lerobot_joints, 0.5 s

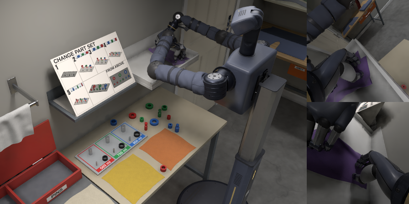R joints 74 27 -53 53 92 -81 -64, 676 -179 397, 9 1 -100, 15 99 2, 26, tips 15 27 124, 21 68 126, 4 68 125, -13 68 121, -28 70 109. L joints 80 6 -77 74 95 -64 -38, 524 -140 397, 8 -4 -100, 15 99 -3, 27, tips 14 -26 125, 21 -67 125, 4 -68 126, -13 -68 122, -27 -70 109. Torso joints 901. Base. Camera -466 1330 1431, 49 -62 -62, -76 -65 4
{"right_j1.pos": 73.7, "right_j2.pos": 27.1, "right_j3.pos": -52.9, "right_j4.pos": 52.9, "right_j5.pos": 91.9, "right_j6.pos": -81.5, "right_j7.pos": -64.0, "right_grip.pos": 27, "right_thumb_x.pos": 14.8, "right_thumb_y.pos": 27.0, "right_thumb_z.pos": 124.4, "right_index_x.pos": 21.2, "right_index_y.pos": 67.9, "right_index_z.pos": 125.6, "right_middle_x.pos": 4.0, "right_middle_y.pos": 67.7, "right_middle_z.pos": 125.5, "right_ring_x.pos": -12.7, "right_ring_y.pos": 68.1, "right_ring_z.pos": 121.5, "right_little_x.pos": -27.8, "right_little_y.pos": 70.4, "right_little_z.pos": 109.1, "left_j1.pos": 80.0, "left_j2.pos": 6.2, "left_j3.pos": -77.1, "left_j4.pos": 74.2, "left_j5.pos": 95.4, "left_j6.pos": -63.9, "left_j7.pos": -37.6, "left_grip.pos": 28, "left_thumb_x.pos": 14.5, "left_thumb_y.pos": -25.8, "left_thumb_z.pos": 124.6, "left_index_x.pos": 21.1, "left_index_y.pos": -67.1, "left_index_z.pos": 125.4, "left_middle_x.pos": 4.3, "left_middle_y.pos": -67.7, "left_middle_z.pos": 125.5, "left_ring_x.pos": -12.5, "left_ring_y.pos": -68.2, "left_ring_z.pos": 121.9, "left_little_x.pos": -27.5, "left_little_y.pos": -70.0, "left_little_z.pos": 108.8, "t1.pos": 900.8, "forward.pos": 0.0, "left.pos": 0.0, "turn_left.pos": 0.0}

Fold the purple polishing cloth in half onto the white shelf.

{"right_j1.pos": 74.3, "right_j2.pos": 26.2, "right_j3.pos": -52.7, "right_j4.pos": 50.6, "right_j5.pos": 92.5, "right_j6.pos": -82.8, "right_j7.pos": -67.0, "right_grip.pos": 28, "right_thumb_x.pos": 15.0, "right_thumb_y.pos": 25.4, "right_thumb_z.pos": 124.3, "right_index_x.pos": 21.1, "right_index_y.pos": 67.9, "right_index_z.pos": 125.6, "right_middle_x.pos": 4.0, "right_middle_y.pos": 68.1, "right_middle_z.pos": 125.8, "right_ring_x.pos": -12.8, "right_ring_y.pos": 68.1, "right_ring_z.pos": 121.5, "right_little_x.pos": -27.7, "right_little_y.pos": 69.5, "right_little_z.pos": 109.3, "left_j1.pos": 80.2, "left_j2.pos": 5.5, "left_j3.pos": -77.6, "left_j4.pos": 74.3, "left_j5.pos": 93.9, "left_j6.pos": -62.7, "left_j7.pos": -34.7, "left_grip.pos": 28, "left_thumb_x.pos": 15.5, "left_thumb_y.pos": -25.8, "left_thumb_z.pos": 124.6, "left_index_x.pos": 21.2, "left_index_y.pos": -67.6, "left_index_z.pos": 125.5, "left_middle_x.pos": 3.7, "left_middle_y.pos": -67.5, "left_middle_z.pos": 125.7, "left_ring_x.pos": -12.3, "left_ring_y.pos": -67.5, "left_ring_z.pos": 121.8, "left_little_x.pos": -27.4, "left_little_y.pos": -70.1, "left_little_z.pos": 108.8, "t1.pos": 900.8, "forward.pos": -0.1, "left.pos": 0.0, "turn_left.pos": 0.0}
